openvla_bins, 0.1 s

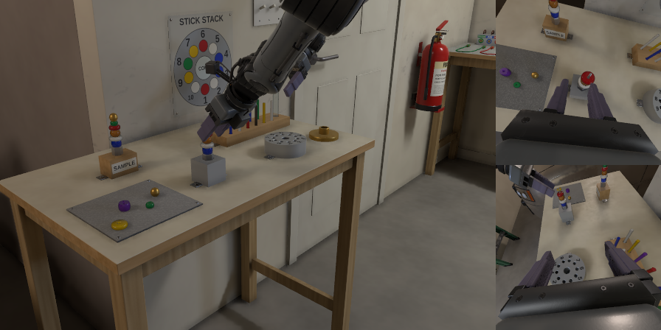R 75 -220 1346, -56 75 -34, -73 -25 64, 94. L -85 -77 1089, -51 50 70, 67 -28 68, 38. Base. Camera 469, -1 -93 -37

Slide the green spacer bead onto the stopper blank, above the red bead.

128 128 128 128 128 128 255 119 138 117 128 119 123 86 128 128 128
